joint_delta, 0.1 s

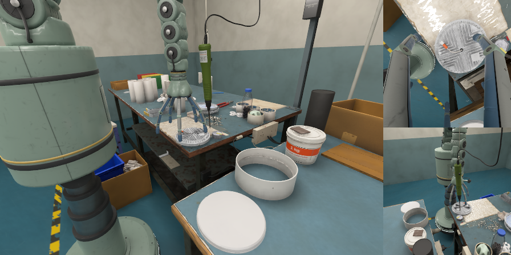R joints 13 19 -5 29 49 2 35, 397 -70 74, -1 0 -100, 3 -100 0, 182, tips 0 -100 191, 95 -31 191, 59 81 192, -59 81 192, -95 -31 192. Torso joints 256. Camera 77 -652 363, 49 78 -40, 84 -55 -4

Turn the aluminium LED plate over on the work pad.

R499513486487511503516500t500500500i500500500m500500500r500500500l500500500
